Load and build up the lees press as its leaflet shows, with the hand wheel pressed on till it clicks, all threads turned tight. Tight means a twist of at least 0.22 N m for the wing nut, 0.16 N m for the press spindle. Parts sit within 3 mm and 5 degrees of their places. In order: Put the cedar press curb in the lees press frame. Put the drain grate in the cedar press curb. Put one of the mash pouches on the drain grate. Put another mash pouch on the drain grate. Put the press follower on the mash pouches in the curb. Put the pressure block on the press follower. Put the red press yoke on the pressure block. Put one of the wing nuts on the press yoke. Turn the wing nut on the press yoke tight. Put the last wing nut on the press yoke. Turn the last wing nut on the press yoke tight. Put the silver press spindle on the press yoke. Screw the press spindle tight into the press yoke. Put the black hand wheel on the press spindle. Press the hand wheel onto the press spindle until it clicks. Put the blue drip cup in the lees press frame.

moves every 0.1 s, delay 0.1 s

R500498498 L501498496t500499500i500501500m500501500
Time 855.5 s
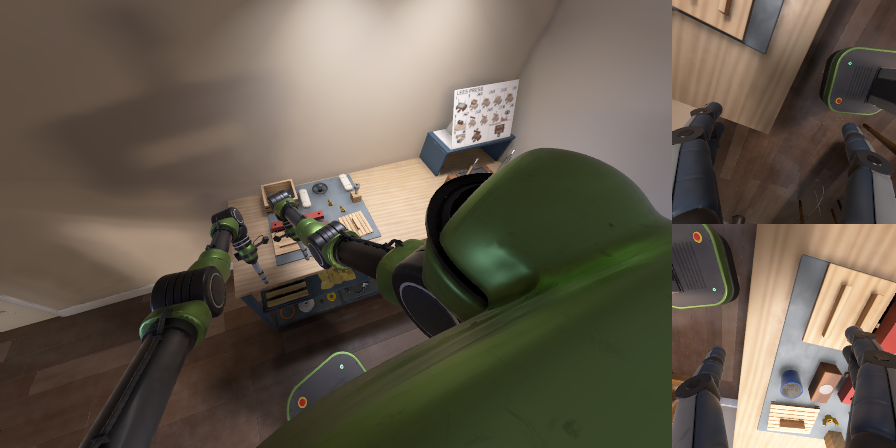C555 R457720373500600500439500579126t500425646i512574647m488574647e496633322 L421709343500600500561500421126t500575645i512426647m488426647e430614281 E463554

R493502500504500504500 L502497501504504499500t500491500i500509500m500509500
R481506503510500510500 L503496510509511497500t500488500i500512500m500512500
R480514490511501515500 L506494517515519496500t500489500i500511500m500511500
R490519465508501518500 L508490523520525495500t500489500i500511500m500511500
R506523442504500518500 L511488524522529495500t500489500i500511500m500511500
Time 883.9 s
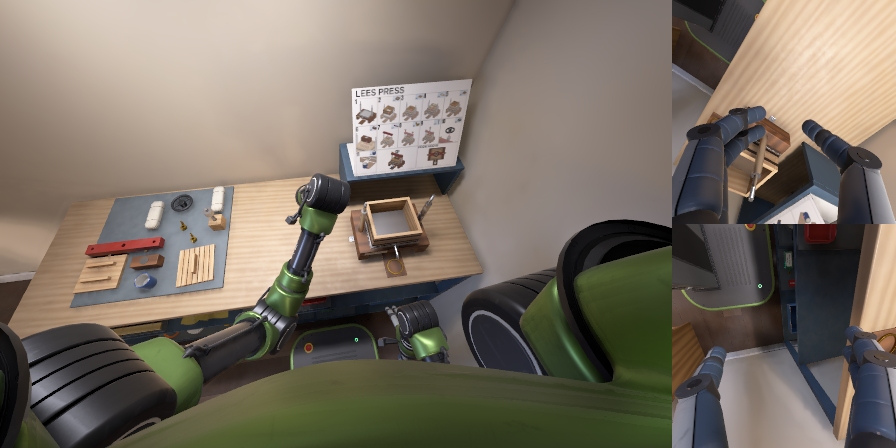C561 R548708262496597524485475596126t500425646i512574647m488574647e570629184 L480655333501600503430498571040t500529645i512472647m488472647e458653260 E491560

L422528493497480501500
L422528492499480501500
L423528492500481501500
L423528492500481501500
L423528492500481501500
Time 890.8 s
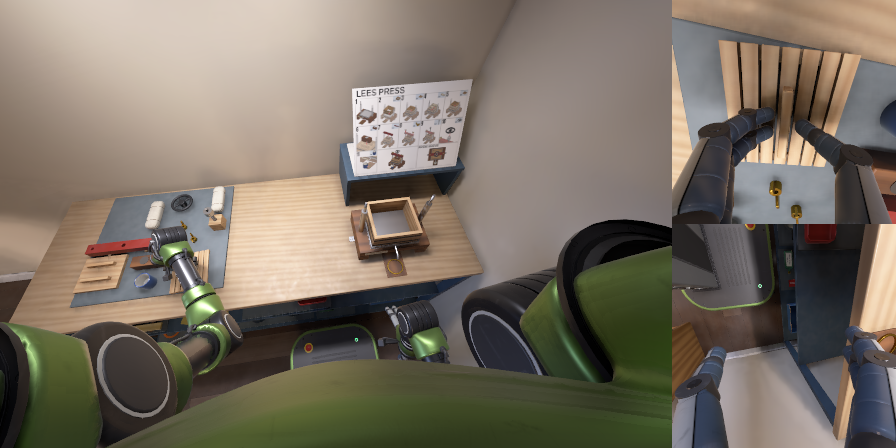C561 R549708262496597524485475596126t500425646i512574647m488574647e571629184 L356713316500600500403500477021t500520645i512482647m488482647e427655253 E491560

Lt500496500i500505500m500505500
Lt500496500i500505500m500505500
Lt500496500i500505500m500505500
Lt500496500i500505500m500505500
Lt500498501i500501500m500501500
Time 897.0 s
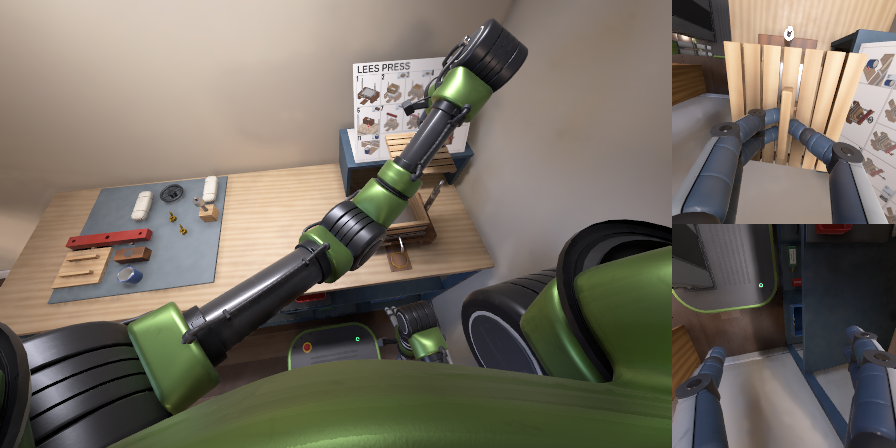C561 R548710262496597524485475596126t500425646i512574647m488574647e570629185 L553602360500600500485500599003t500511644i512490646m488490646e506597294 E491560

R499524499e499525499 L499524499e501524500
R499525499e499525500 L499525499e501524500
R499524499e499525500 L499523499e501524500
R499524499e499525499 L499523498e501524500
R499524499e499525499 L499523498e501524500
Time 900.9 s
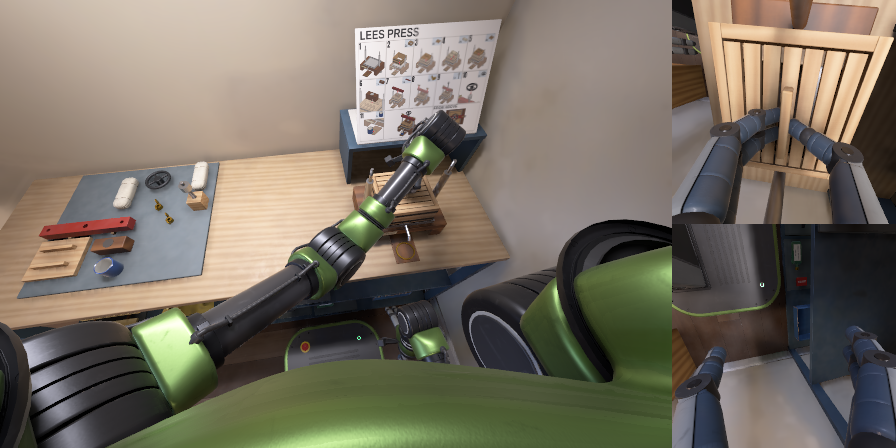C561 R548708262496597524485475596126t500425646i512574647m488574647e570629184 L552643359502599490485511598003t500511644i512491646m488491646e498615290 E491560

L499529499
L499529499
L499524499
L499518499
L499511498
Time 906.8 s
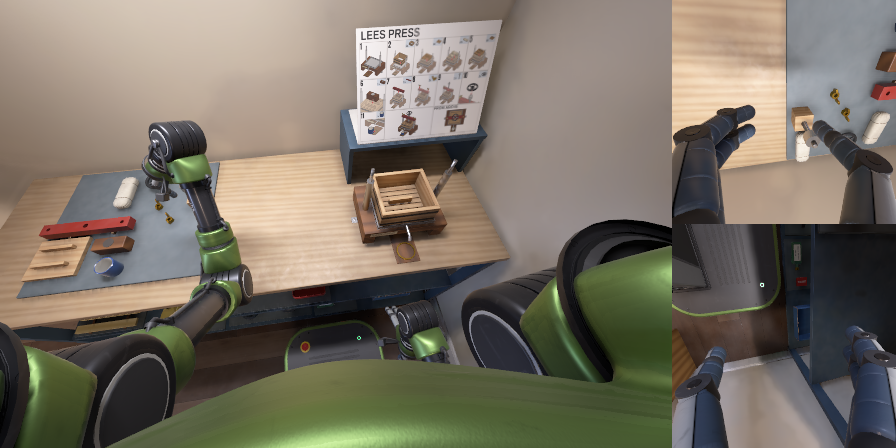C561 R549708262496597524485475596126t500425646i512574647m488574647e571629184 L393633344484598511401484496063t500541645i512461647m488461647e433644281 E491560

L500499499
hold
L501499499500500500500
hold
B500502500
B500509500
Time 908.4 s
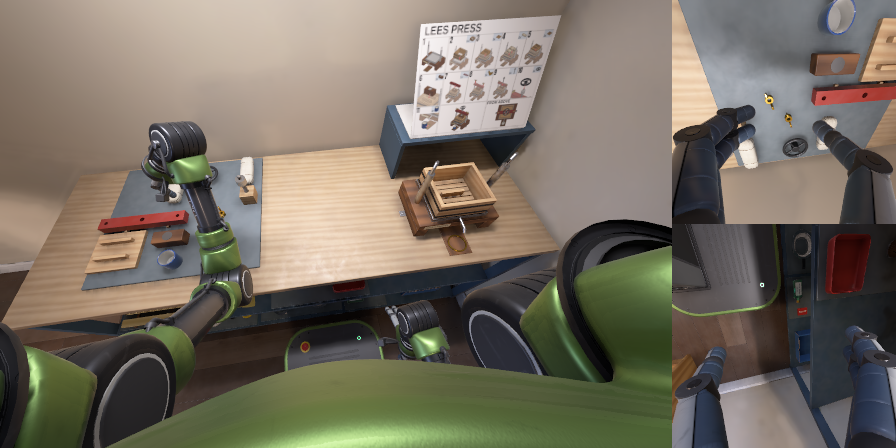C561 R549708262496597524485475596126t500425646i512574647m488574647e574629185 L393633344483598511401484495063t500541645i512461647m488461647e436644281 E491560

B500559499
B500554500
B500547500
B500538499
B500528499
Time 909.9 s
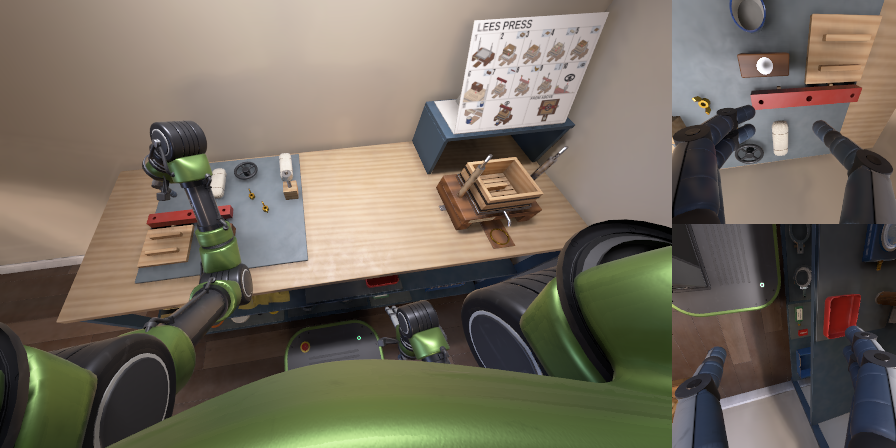C561 R549708262496597524485475596126t500425646i512574647m488574647e571629185 L392635346484598510401484495063t500541645i512461647m488461647e433644282 E491560

L487532558497496494500
L485536565497496493500
L484537567497496493500
L485535564497496493500
L486533560497496494500
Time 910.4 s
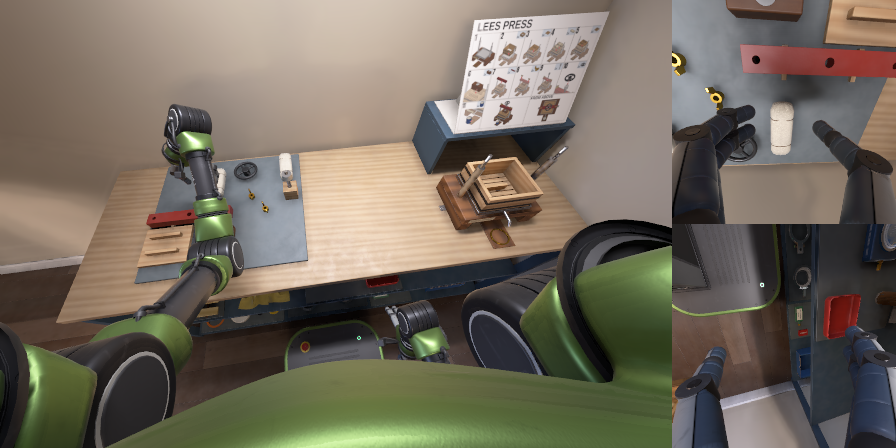C561 R549708262496597524485475596126t500425646i512574647m488574647e571629184 L386649373493600503401494490063t500541645i512461647m488461647e428633295 E491560

L489527550498496495500
L492520538499497496500
L495511522
hold
hold
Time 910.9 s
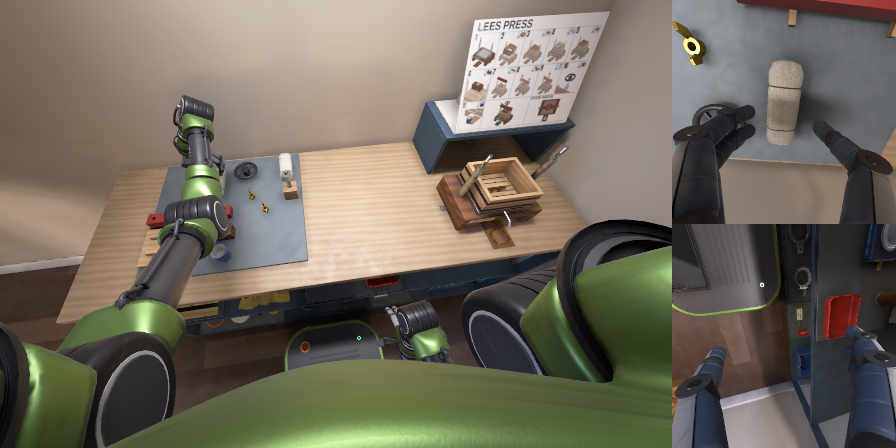C561 R549708261496597524485475596126t500425646i512574647m488574647e571629184 L382660390500600499401500485063t500541645i512461647m488461647e422613310 E491560

L500499500
hold
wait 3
L501499499
L502499499
hold
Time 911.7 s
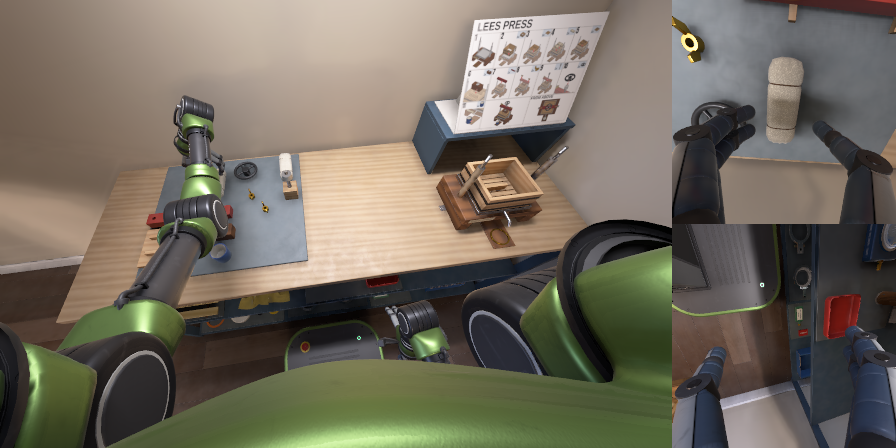C561 R549708262496597524485475596126t500425646i512574647m488574647e571629184 L382660391500600500401500485063t500541645i512461647m488461647e422612311 E491560

hold
hold
L500514499
L500529499
L501537499
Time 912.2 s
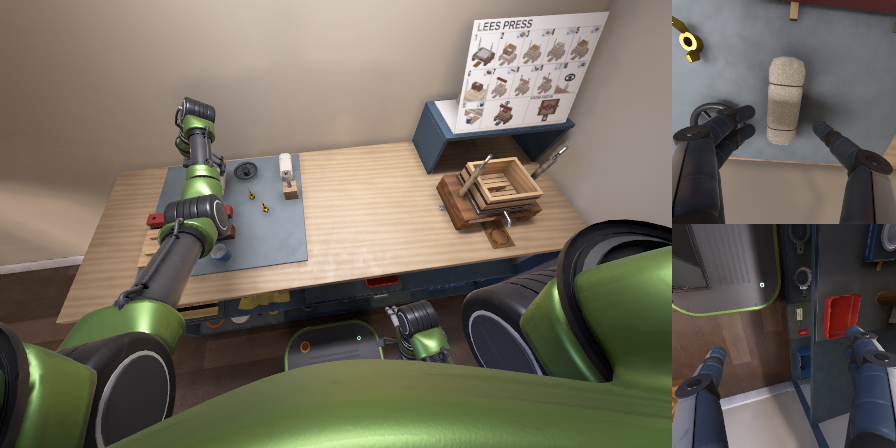C561 R549708262496597524485475596126t500425646i512574647m488574647e571629184 L382662391500600500401500485063t500541645i512461647m488461647e422612311 E491560

L501533500
L501521499501500500500
L500509499
hold
hold
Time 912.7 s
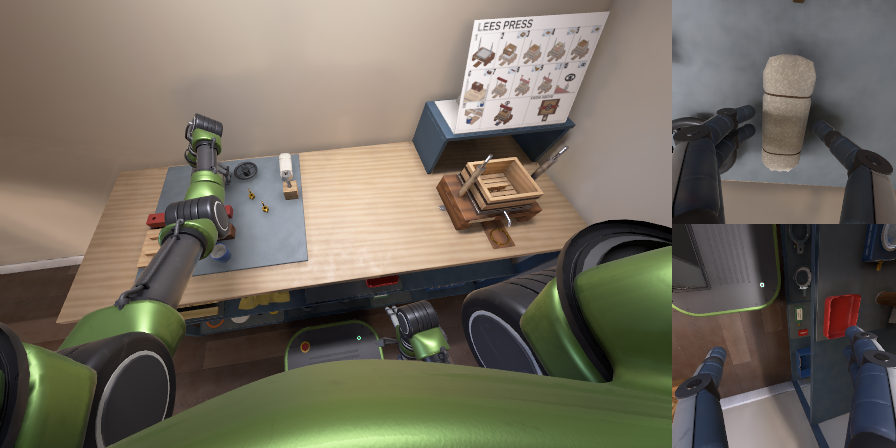C561 R549708261496597524485475596126t500425646i512574647m488574647e571629184 L382673391500600500401500485063t500541645i512461647m488461647e422613310 E491560

hold
Lt500495500i500505500m500505500
hold
Lt500495500i500505500m500505500
Lt500495500i500505500m500505500
Lt500495500i500505500m500505500
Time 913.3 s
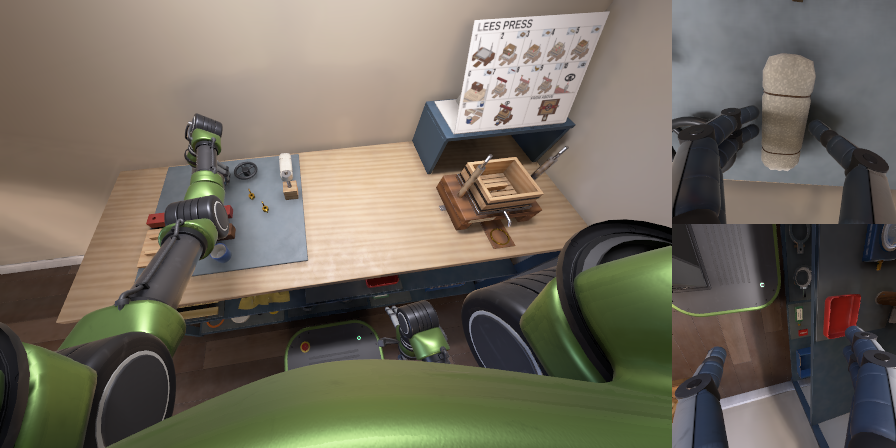C561 R549708261496597524485475596126t500425646i512574647m488574647e571629184 L382673391500600500401500485053t500536645i512465647m488465647e422613310 E491560

Lt500495500i500505500m500505500
Lt500498500i500505500m500505500
Lt500495499i500503499m500503499
Lt500487497i500509498m500509498
Lt500479493i500515496m500515496
L501490499t500478493i500517496m500517496
L501475499i500518496m500518496
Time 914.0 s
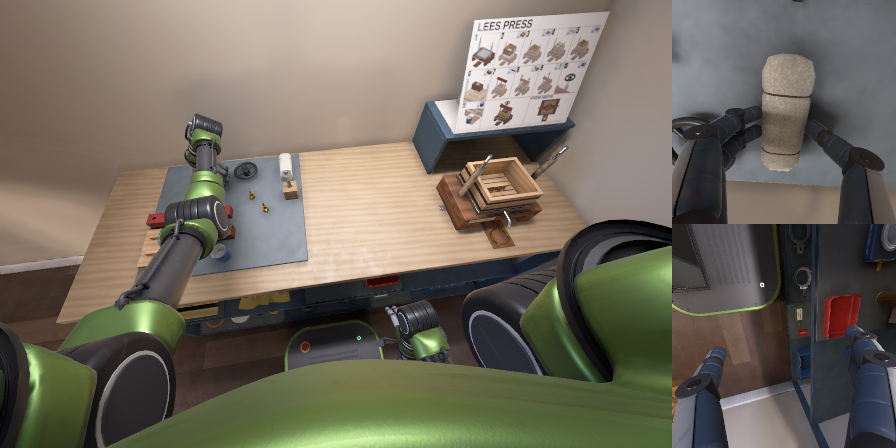C561 R549708261496597524485475596126t500425646i512574647m488574647e571629184 L382673391500600500401500485044t500531645i512469646m488469646e422613310 E491560

L508457498500502500500t500479494
L520442496500505500500
L538440494500510500500i500518495
L554446491500514500500
L565454490499516500500
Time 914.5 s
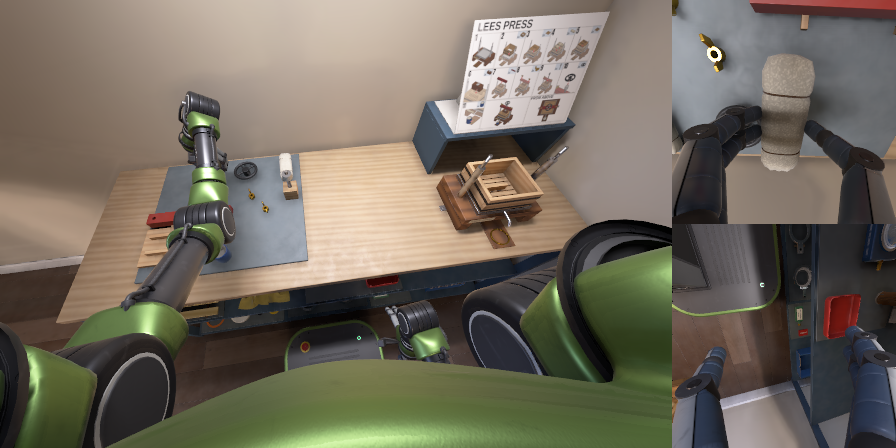C561 R549708261496597524485475596126t500425646i512574647m488574647e571629184 L391653390500600501400500493044t500530645i512469647m488469647e426616309 E491560

L570459489499518500500
L572462489499519500500
L574465488500519499500
L575468488499519499500
L577471488499519500500
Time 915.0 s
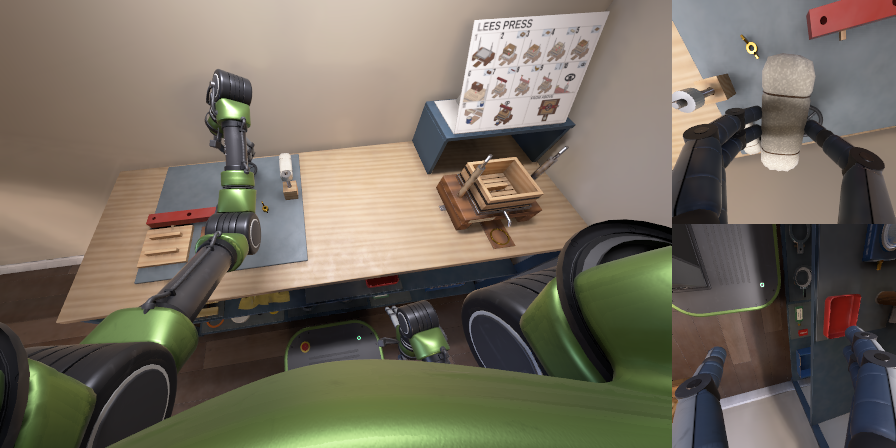C561 R549708261496597524485475596126t500425646i512574647m488574647e571629184 L422636386500600501402500520044t500530645i512469647m488469647e440622307 E491560

L578474488499520500500
L578478488500520500500
L578480488500520499500
L578480488500520499500
L578479488500520499500
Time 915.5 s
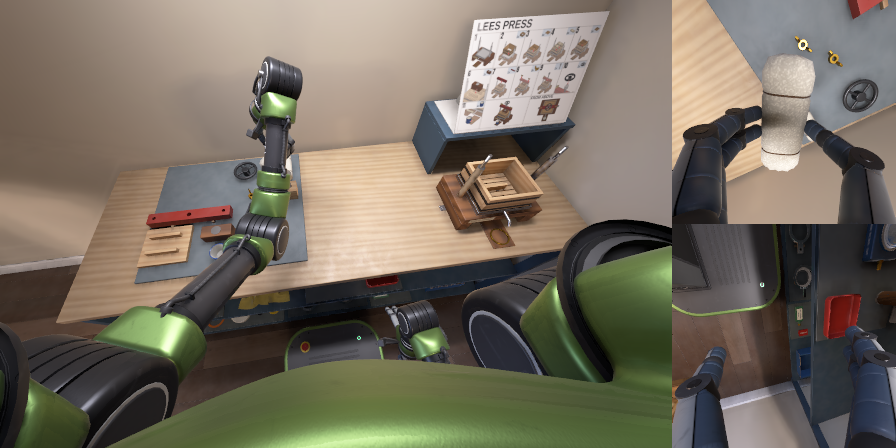C561 R548708262496597524485475596126t500425646i512574647m488574647e571629184 L456626381500600500413500549044t500530645i512469647m488469647e456622305 E491560

L578479488500520500500
L577479488500520500500
L577479488500520500500
L577479488501520500500
L577478487503520501500
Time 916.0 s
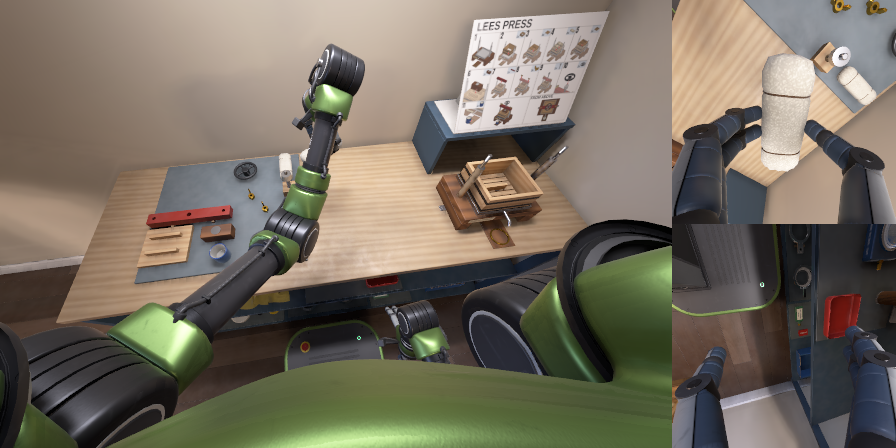C561 R548708262496597524485475596126t500425646i512574647m488574647e571629184 L491617377499600500432499573044t500530645i512469647m488469647e474617304 E491560

L577478487507520502500
L577477486511520503500
L577478486514520505500
L577478485517520506500
L575479485520519507500
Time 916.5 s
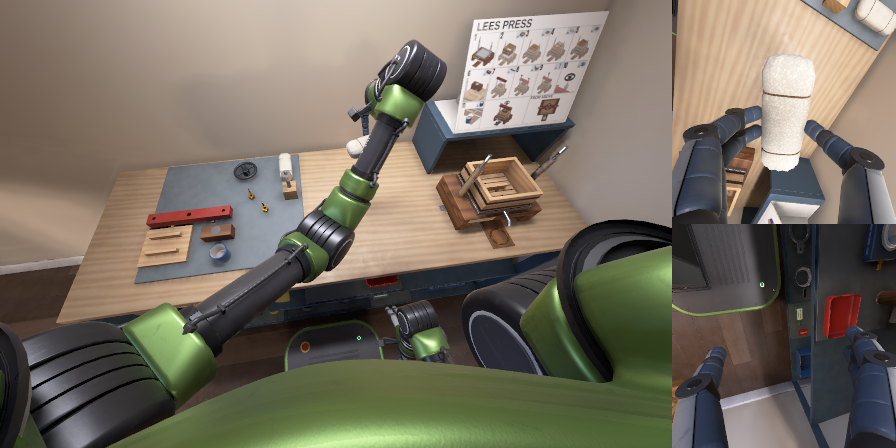C561 R548708262496597524485475596126t500425646i512574647m488574647e570629184 L526608372495599514458485590044t500530645i512469647m488469647e492611298 E491560

L573479486521519507500
L563482487519516506500
L548486490515513504500
L530491493510509502500
L514495496
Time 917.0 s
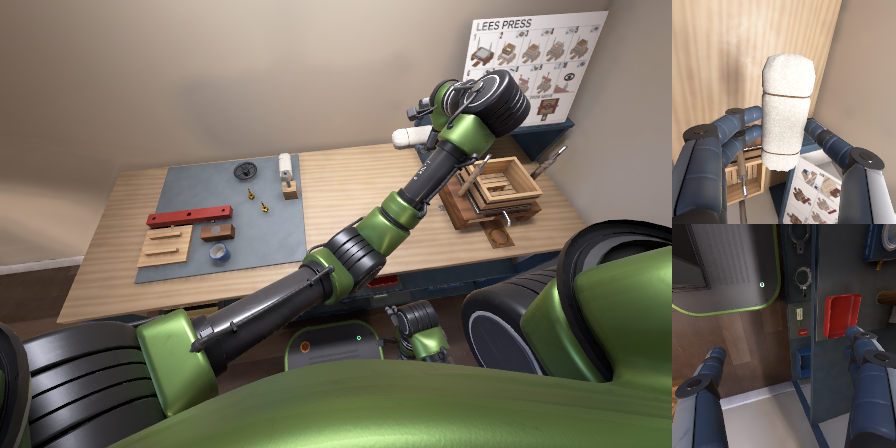C561 R548708262496597524485475596126t500425646i512574647m488574647e570629185 L554600369493590542484457589044t500530645i512469647m488469647e506608286 E491560

hold
L500498499501500500500
hold
hold
hold
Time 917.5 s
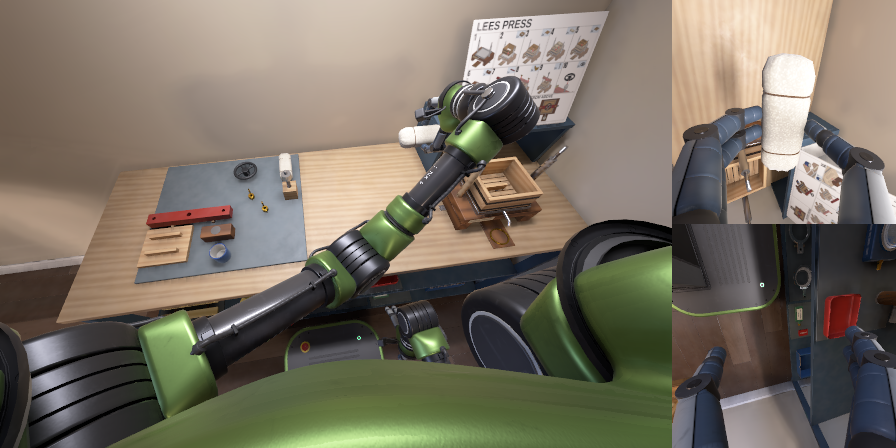C561 R548708262496597524485475596126t500425646i512574647m488574647e570629184 L557600368493589545486455588044t500530645i512469647m488469647e508608284 E491560

hold
hold
L497499499
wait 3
B500499500
B500495500
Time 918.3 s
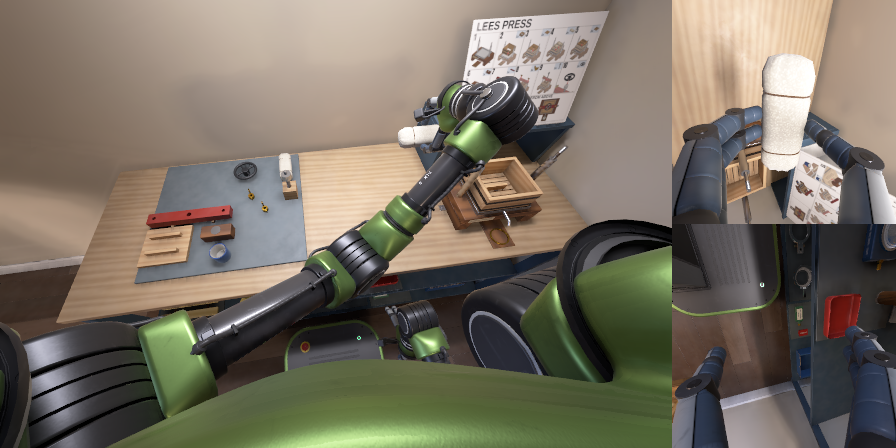C561 R548708262496597524485475596126t500425646i512574647m488574647e570629184 L557600368493589545486455588044t500530645i512469647m488469647e508609284 E491560

B500487500
B500477500
B500468500
Lt500480495m500519495 B500460500
B500453501
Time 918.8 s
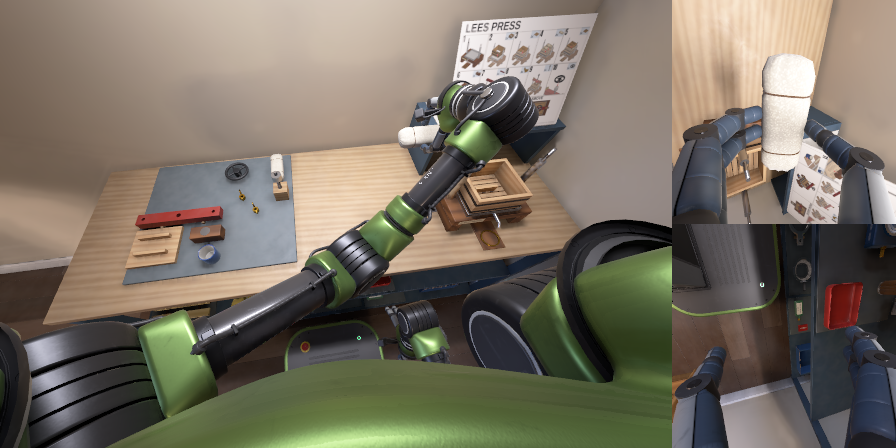C561 R549708262496597524485475596126t500425646i512574647m488574647e569629184 L557599368494589545486455588044t500530645i512469647m488469647e507608284 E492560

B500448501
B500445500
B499443500
B499441501
B500442501
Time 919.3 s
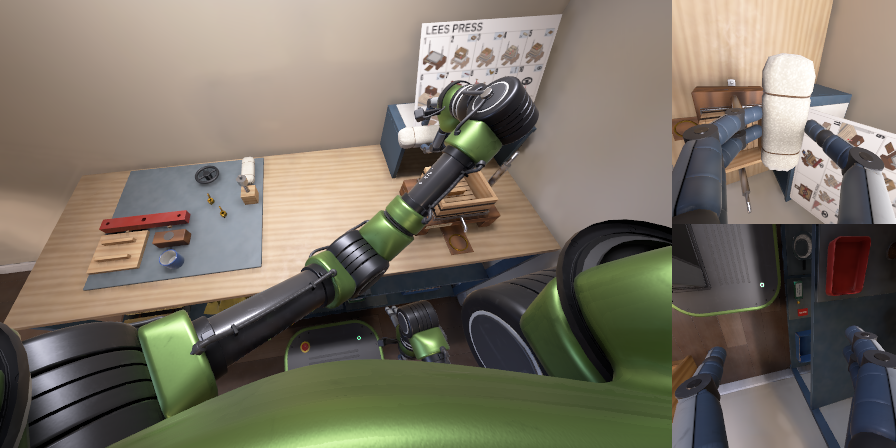C561 R548708262496597524485475596126t500425646i512574647m488574647e567629184 L557600368493589545486455588044t500530645i512469646m488469647e505608284 E491560

B500445500
B500449500
B500454500
B500461500
B500469500
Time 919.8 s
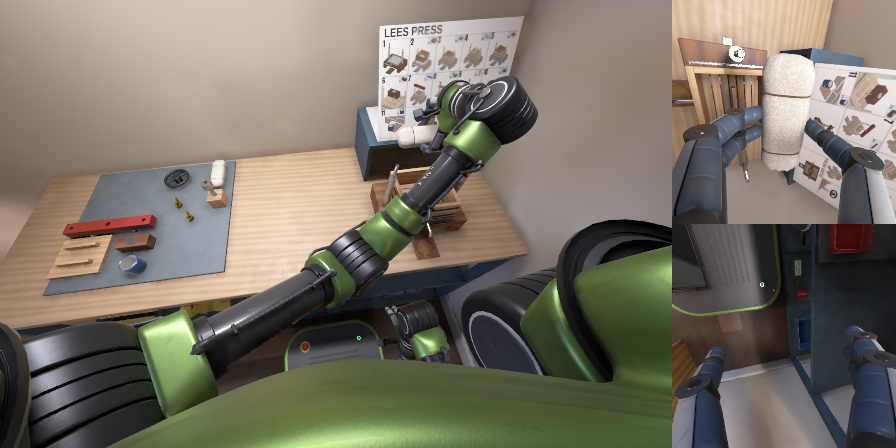C561 R548708262496597524485475596126t500425646i512574647m488574647e568629184 L556600368493589545486455588044t500530645i512469646m488469647e505609284 E491560

B500477501
B500486501
hold
hold
L498511498 B500500500
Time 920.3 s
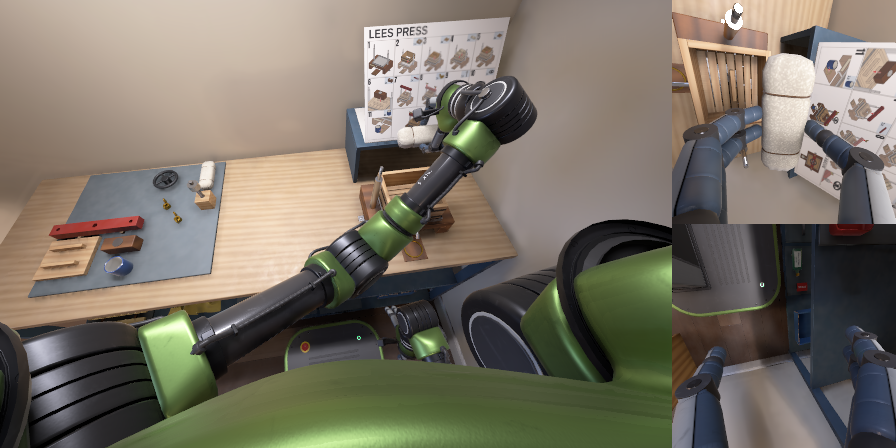C561 R547708262496597524485475596126t500425646i512574647m488574647e570629184 L556600368493589545486455588044t500530645i512469646m488469647e507609284 E491560

L501526498
L505546498
L505556498
L503561498
L501558498
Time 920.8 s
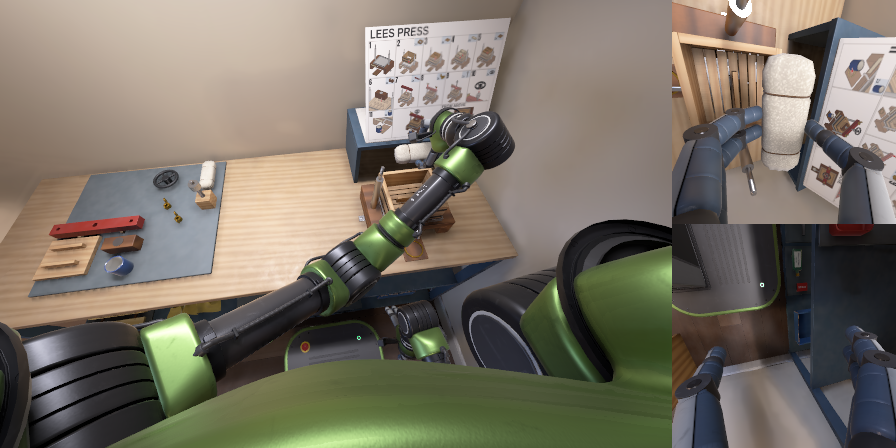C561 R548708262496597524485475596126t500425646i512574647m488574647e570629184 L557616368493589545486455588044t500530645i512469646m488469647e505615281 E491560

L501547498
L501534498
L500518499
L499507499
L499500499
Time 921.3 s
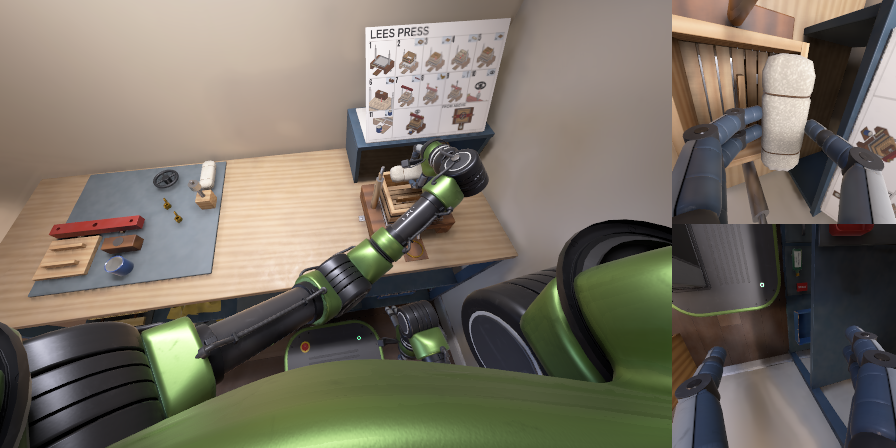C561 R548708262496597524485475596126t500425646i512574647m488574647e570629184 L558634368493589545486455588044t500531645i512469646m488469647e501623278 E491560

hold
hold
L500500499
L501504500500501500500
L501513500
L500522499
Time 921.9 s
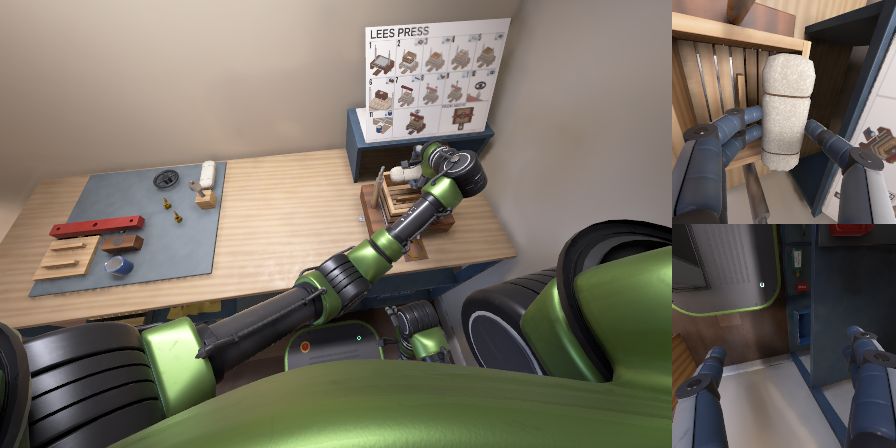C561 R548708262496597524485475596126t500425646i512574647m488574647e570629184 L559635368494589545487455588044t500531645i512469646m488469647e501623278 E491560

L499528499
L499528499
L499524499
L499518498
L499510498
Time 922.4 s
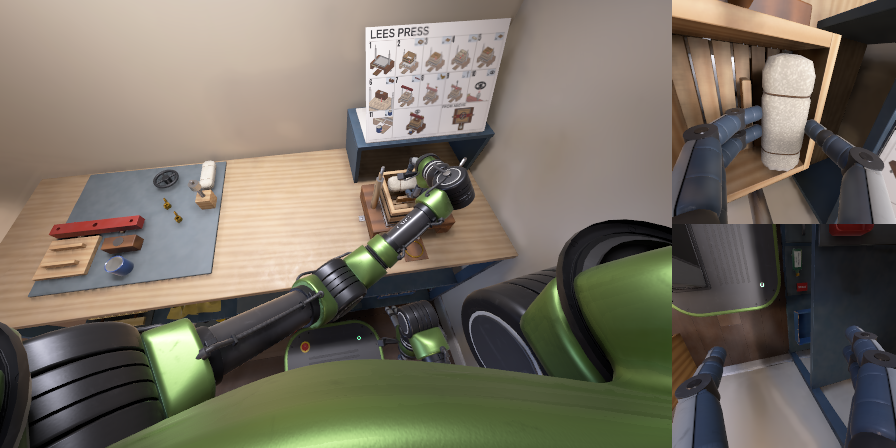C561 R548708262496597524485475596126t500425646i512574647m488574647e570629184 L559647368494589545487455588044t500531645i512469646m488469647e499626276 E491560

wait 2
L499499499
hold
Lt500485496i500514496m500514496
Lt500495499i500505499m500505499
Lt500501500i500499500m500499500
Lt500502500i500498500m500498500
Li500498500m500498500
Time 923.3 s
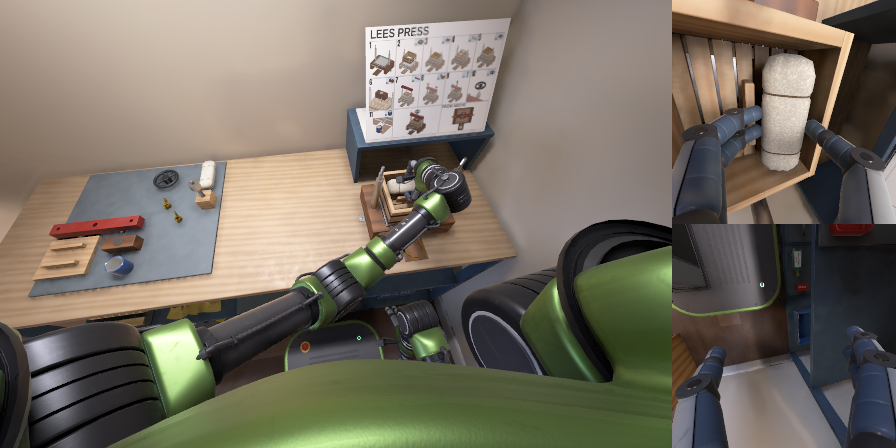C561 R548708262496597524485475596126t500425646i512574647m488574647e570629184 L559649368494589545487455588047t500532645i512468647m488468647e498627276 E491560

Lt500501500
hold
Lt500501500
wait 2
L499497500t500501500
L499485499498500500500
L499472499496500499500
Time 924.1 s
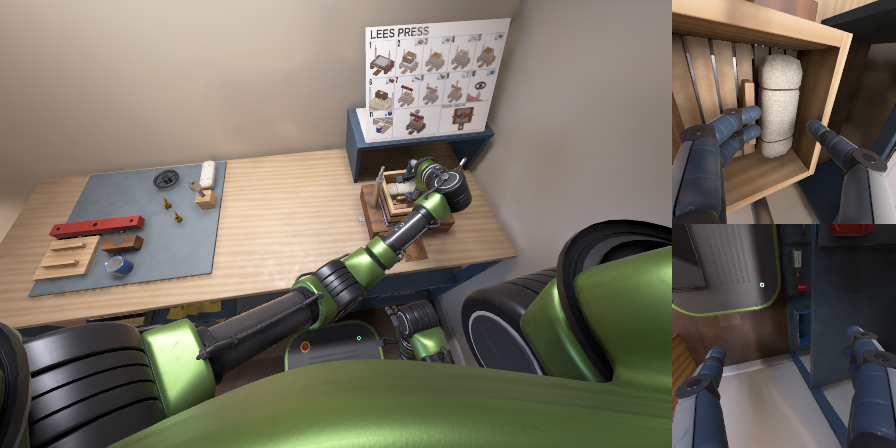C561 R548708262496597524485475596126t500425646i512574647m488574647e570629184 L559648368494589545487455588050t500534645i512466647m488466647e498627276 E491560

L499466498491500499500
L499469497488500498500
L500478498490500499500
hold
L499496499498500500500
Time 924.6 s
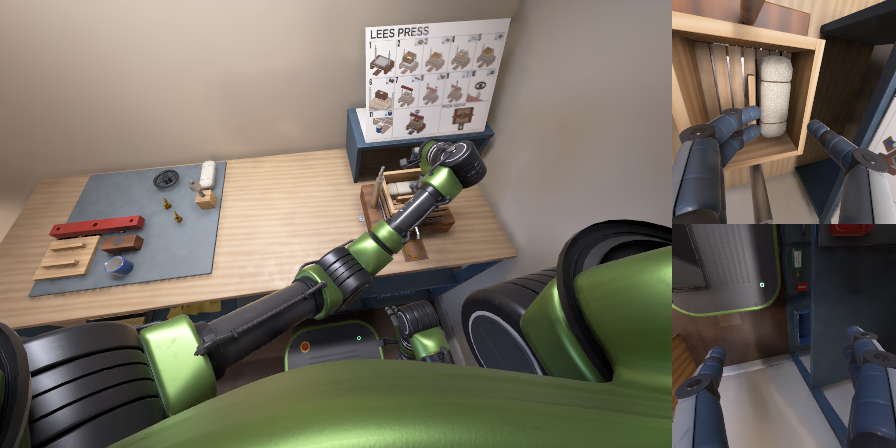C561 R548708262496597524485475596126t500425646i512574647m488574647e570629184 L559637367495594533486467593051t500534645i512466647m488466647e501620281 E491560

hold
hold
L499483499t500505500i500496500m500496500
L499465499t500506500i500494500m500494500
L498442499
